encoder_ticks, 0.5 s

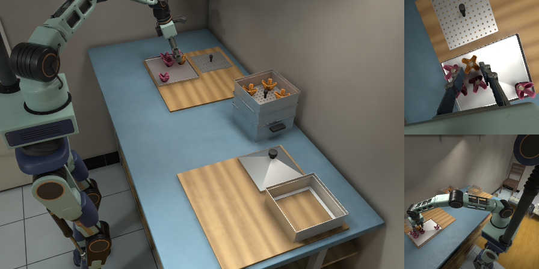R joints -49 68 -20 54 10 49 42, 611 420 913, 26 -2 -96, -9 -100 0, 47. Torso joints 447. Base. Camera 118 -1148 1822, 28 71 -65, 93 -37 0
1490,2826,1815,2660,2164,2606,2529,47,447,0,0,2048

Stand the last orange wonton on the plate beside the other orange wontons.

1489,2827,1813,2658,2165,2608,2535,41,447,0,0,2048
